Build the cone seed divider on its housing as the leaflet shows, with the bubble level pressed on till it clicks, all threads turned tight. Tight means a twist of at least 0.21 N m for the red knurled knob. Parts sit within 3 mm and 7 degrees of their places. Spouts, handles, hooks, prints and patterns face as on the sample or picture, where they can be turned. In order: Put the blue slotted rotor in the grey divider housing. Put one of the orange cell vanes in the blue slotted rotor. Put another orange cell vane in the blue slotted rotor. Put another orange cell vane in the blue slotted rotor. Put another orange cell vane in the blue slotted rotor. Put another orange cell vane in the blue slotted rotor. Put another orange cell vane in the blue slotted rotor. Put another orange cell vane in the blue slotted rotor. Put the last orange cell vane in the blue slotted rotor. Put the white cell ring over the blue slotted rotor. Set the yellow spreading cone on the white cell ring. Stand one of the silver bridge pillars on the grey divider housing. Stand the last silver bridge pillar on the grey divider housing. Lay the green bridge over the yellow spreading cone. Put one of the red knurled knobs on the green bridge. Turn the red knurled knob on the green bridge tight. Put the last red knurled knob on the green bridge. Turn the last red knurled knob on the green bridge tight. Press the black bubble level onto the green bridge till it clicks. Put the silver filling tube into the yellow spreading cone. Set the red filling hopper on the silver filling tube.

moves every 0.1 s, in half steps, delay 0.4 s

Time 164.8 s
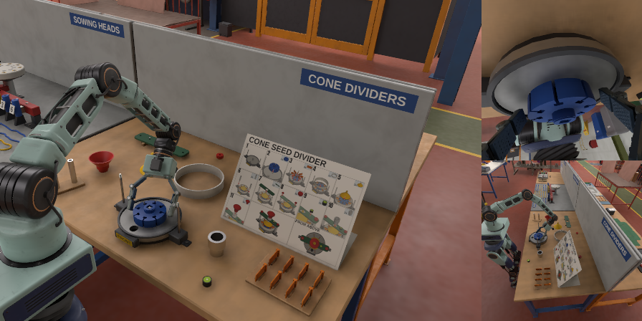C532 R436705505487570430598500482126e411595502

R525442492504502498460
R553446485509504496460e510454475
R578466478513508494460
R596484474515510490460
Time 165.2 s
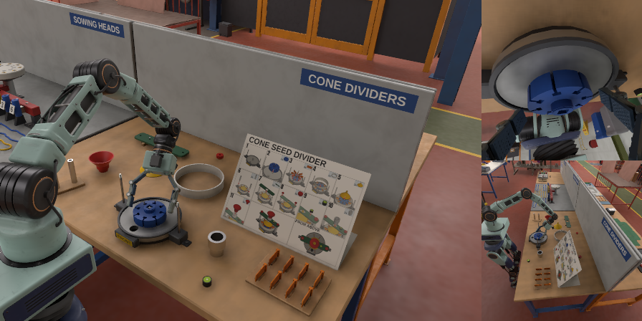C532 R436700505487570430598500482126e411591500

R603496470517508489460
R605500469517508489460
R602502468518510491465
R602502468518510491500
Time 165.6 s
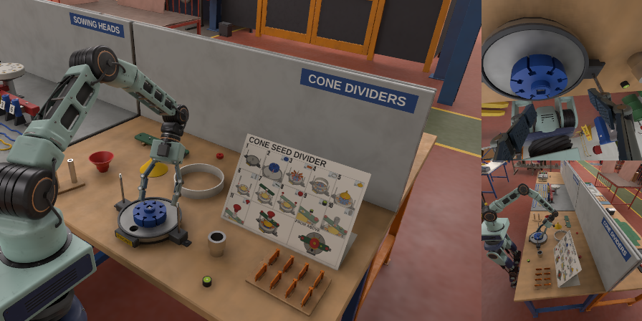C532 R449689502486576436597498477081e416580493

R597500462518510491500
R597500453519510489500
R592500447520510490500
R589500441520510490500e543484459
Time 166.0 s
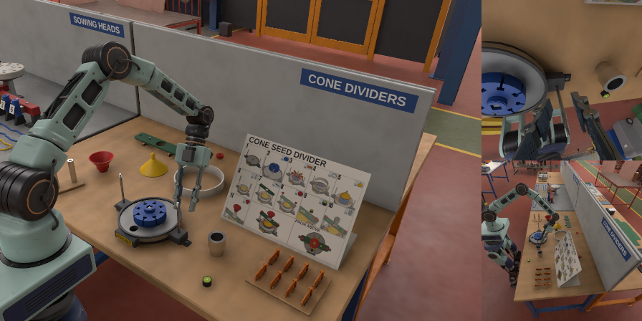C532 R471689495487584447595495470025e427577487

R586502434521512492500e544484457
R581500430521512492500e546484449
R575500426519512493500
R570500420519512493500
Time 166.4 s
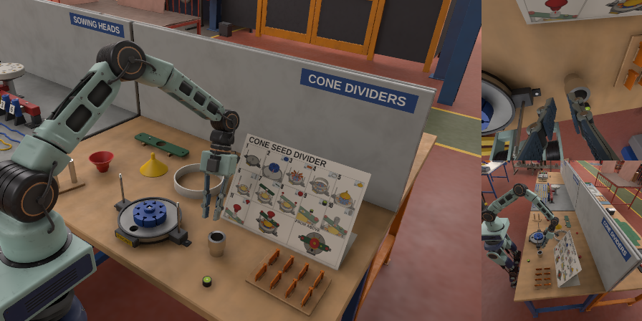C532 R490689486489591459593494463024e435574481

R563502419519510493500
R560504418517510494500
R554518423515510495500
R542532440513508496500
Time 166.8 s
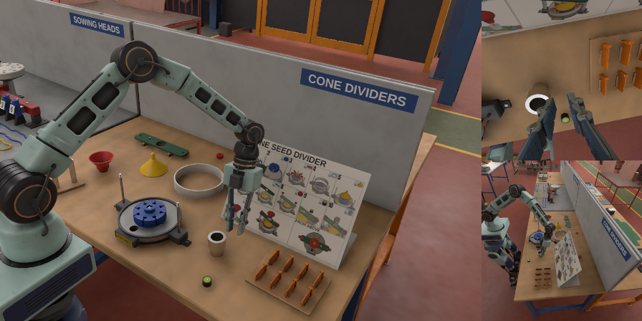C532 R508690471491596474588496453024e445572470

R523534465508506498500
R510528484
R504516498
hold
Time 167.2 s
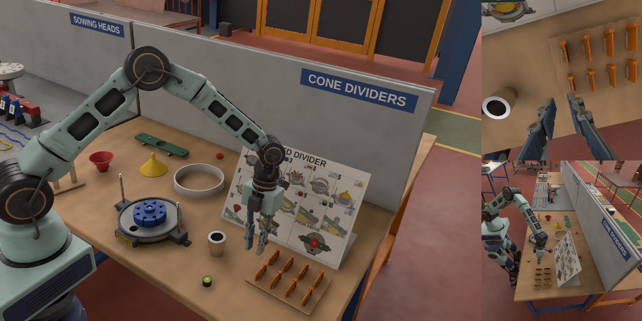C532 R521691454493599487584499446024e455570456

hold
hold
R497510499
R497524499502500499500
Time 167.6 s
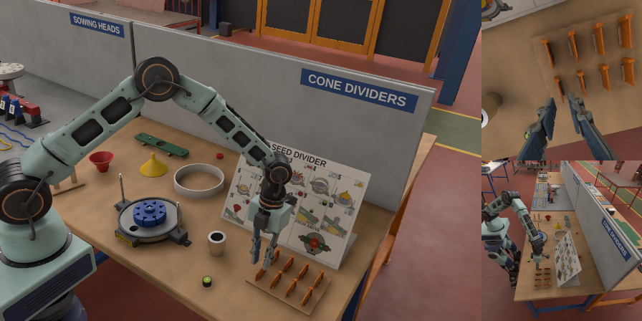C532 R524697449494599491583500444024e459574452

R497540499
R500546500
R500536500
R500522500
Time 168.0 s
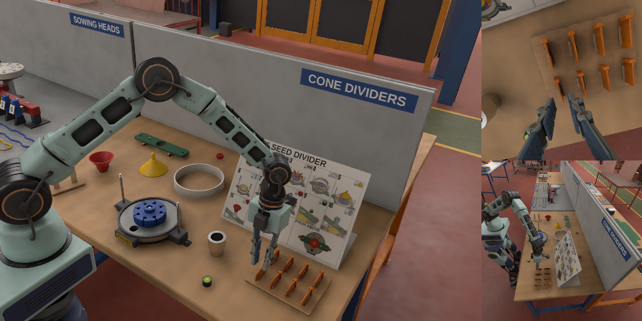C532 R524700449494599492583500444024e460574452

hold
hold
R500500500500500500476
hold
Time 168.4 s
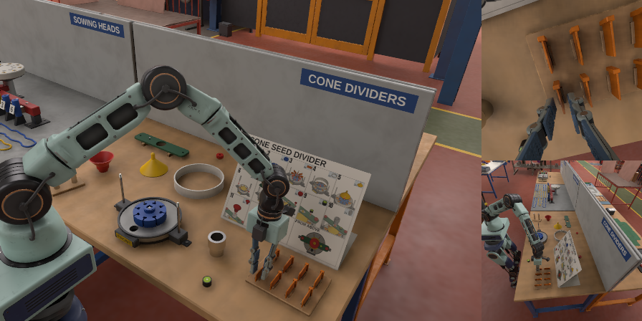C532 R524707449494599492583500444024e463579453

hold
hold
hold
hold
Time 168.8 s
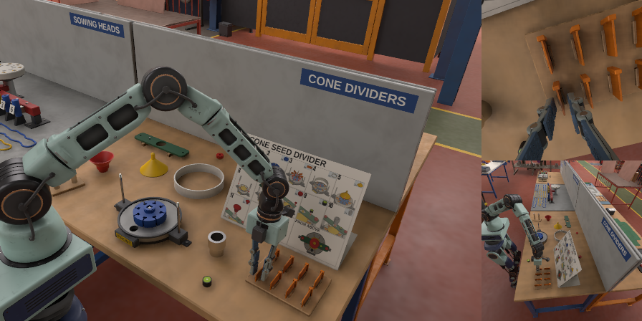C532 R524708449494599492583500444015e463579453

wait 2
R500488500
R498474501
R483456502499498498500
R464444504497496499500
